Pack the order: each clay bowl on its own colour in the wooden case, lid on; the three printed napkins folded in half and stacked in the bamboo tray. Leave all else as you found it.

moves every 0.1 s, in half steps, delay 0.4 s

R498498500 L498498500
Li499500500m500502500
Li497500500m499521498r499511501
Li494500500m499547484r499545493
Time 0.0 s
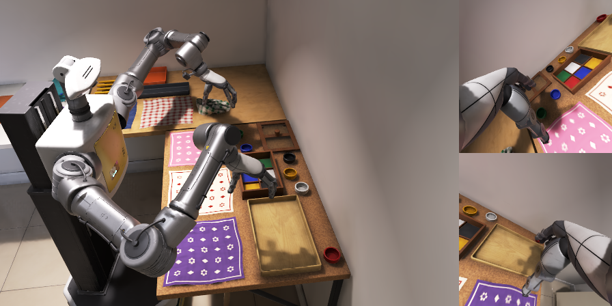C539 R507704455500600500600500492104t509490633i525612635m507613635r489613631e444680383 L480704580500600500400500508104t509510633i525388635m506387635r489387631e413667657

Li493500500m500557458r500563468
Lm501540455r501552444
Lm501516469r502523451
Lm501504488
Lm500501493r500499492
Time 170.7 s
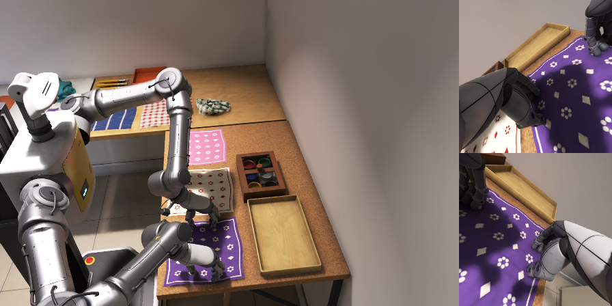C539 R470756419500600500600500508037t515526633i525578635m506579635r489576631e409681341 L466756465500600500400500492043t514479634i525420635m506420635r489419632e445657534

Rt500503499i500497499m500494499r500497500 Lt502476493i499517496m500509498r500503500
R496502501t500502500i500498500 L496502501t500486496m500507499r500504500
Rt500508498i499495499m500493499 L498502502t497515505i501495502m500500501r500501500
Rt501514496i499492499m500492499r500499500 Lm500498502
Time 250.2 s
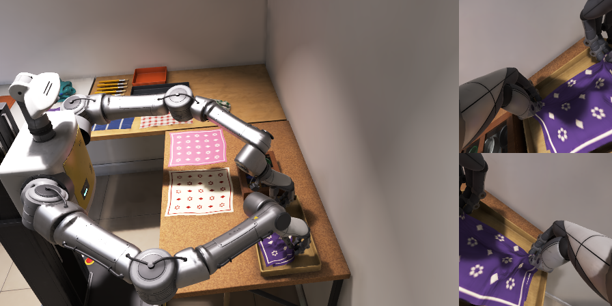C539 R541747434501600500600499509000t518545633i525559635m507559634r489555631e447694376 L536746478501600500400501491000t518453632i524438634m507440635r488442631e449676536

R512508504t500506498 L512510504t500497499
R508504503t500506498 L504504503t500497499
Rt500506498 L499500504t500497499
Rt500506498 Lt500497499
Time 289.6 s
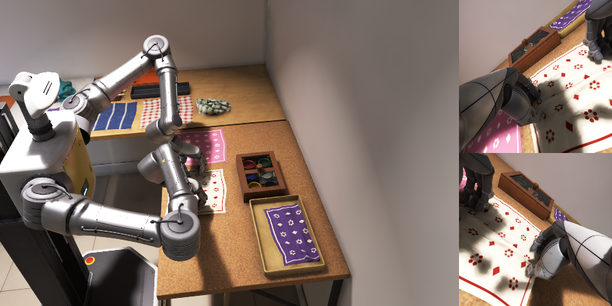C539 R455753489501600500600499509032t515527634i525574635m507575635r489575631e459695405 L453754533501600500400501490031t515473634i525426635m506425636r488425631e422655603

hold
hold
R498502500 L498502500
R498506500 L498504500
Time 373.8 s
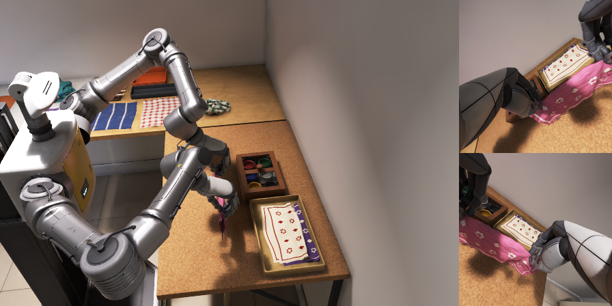C539 R486717446502600501600498509000t518546632i525561634m506562634r489559631e432663361 L481717490501600501400501491000t518453633i525440635m506442634r489446631e433635566

R503498476t500503499 L503498478t500494498
R501498490t500503499 L501498492t500494498
Rt500503499 Lt500494498
Rt500503499 L498498502t500494498
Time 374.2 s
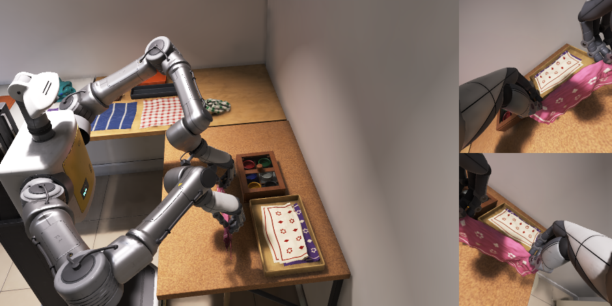C539 R490718432502600501600498509000t518546632i525561634m506562634r489559631e422663352 L485718475501600501400501491000t518453633i525440635m506442634r489446631e437638552

Rt500503499 Lt500494498
Rt500503499 Lt500494498
Rt500503499 Lt500494498
R497498504t500503499 Lt500494498
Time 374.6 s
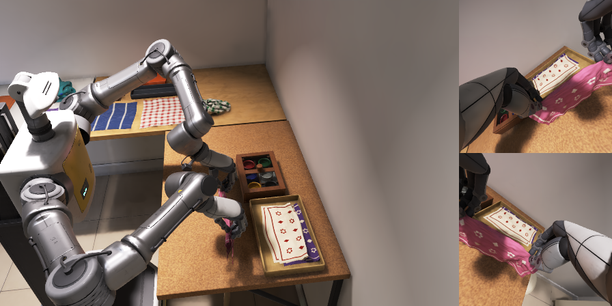C539 R491718428502600501600498509000t518546632i525561634m506562634r489559631e420664350 L486718472502600501400502491000t518453633i525440635m506442634r489446631e438638549

R497498506t500503499 L497498506t500494498
R497496506t500503499 Lt500494498
Rt500503499 Lt500494498
Rt500503499 Lt500494498
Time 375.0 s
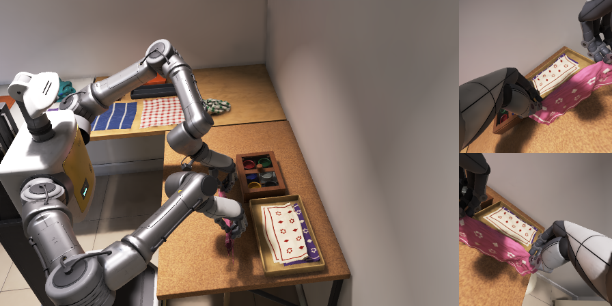C539 R491718428502600501600498509000t518546632i525561634m506562634r489559631e420664350 L486718472502600500400502491000t518453633i525440635m506442634r489446631e438638549

Rt500503499 Lt500494498
Rt500503499 Lt500494498
Rt500503499 Lt500494498
R502498502t500503499 L501500504t500494498
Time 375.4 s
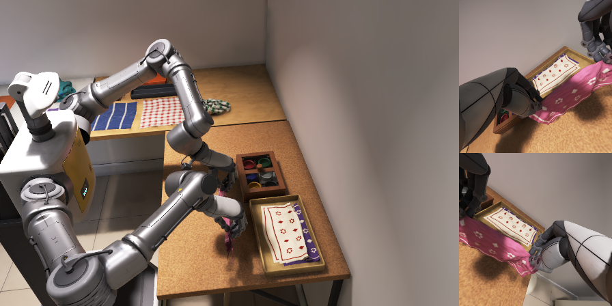C539 R491718429502600501600498509000t518546632i525561634m506562634r489559631e420663351 L486718472502600500400502491000t518453633i525440635m506442634r489446631e438638550

R508498503t500503499 L507500505t500494498
R518500505t500503499 L518500505t500494498
R527500506t500503499 L527498506t500494498
R536500505t500503499 L535498507t500494498
R538498506t500503499 L537500508t500494498
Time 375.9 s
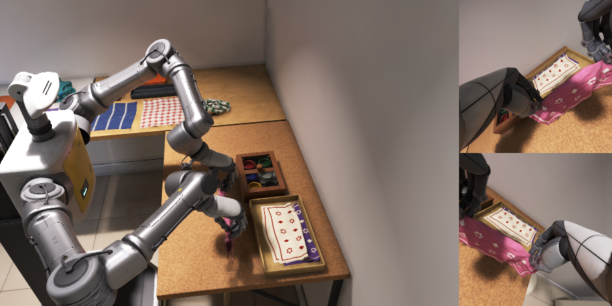C539 R491718429502600501600498509000t518546632i525561634m506562634r489559631e421664351 L486718472502600500400502491000t518453633i525440635m506442634r489446631e438638550

R537498508t500503499 L537500508t500494498
R539498508t500503499 L539500508t500494498
R540498506498502500500t500503499 L539500508t500494498
R539500508t500503499 L539500508t500494498
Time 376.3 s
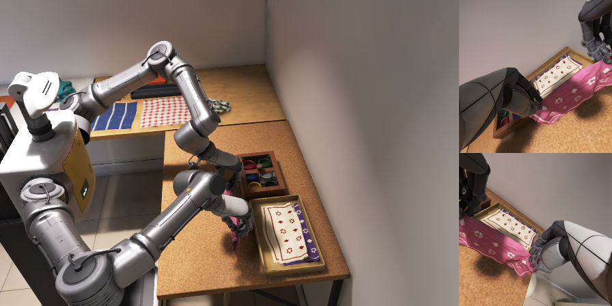C539 R497718430502600501600498509000t518546632i525561634m506562634r489559631e424665353 L492718473501600501400501491000t518453633i525440635m506442634r489446631e439640550

R539500508t500503499 L539498508t500494498
R538500506t500503499 L540498506t500494498
R537500508t500503499 L538500506498502498500t500494498
R537502508t500503499 L535504507t500494498
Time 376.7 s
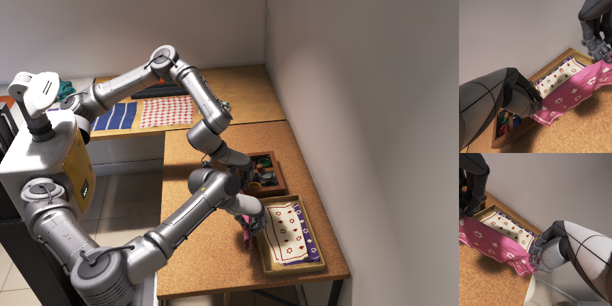C539 R506718431501600500600499509000t518546632i525561634m506562634r489559631e429666357 L501718475501600501400501491000t518453633i525440635m506442634r489446631e441644549

R531508507t500503499 L531508507t500494498
R524512503t500503499 L525512506t500494498
R514510502t500503499 L514510504t500494498
R508506501t500503499 L506508503t500494498
